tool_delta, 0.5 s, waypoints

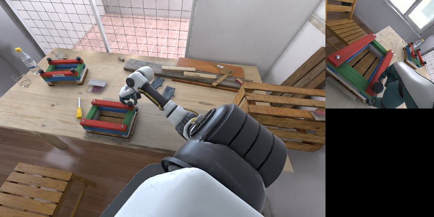R -187 635 497, 1 100 1, -100 1 6, 25, tips 14 19 124, 15 75 125, 7 44 74, -10 40 66, -21 39 59. Base. Head -51 54. Camera 793, 0 81 59, 100 0 0

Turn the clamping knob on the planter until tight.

R498501500499501381501t500500500i500500500m500500500l500500500 B500500500
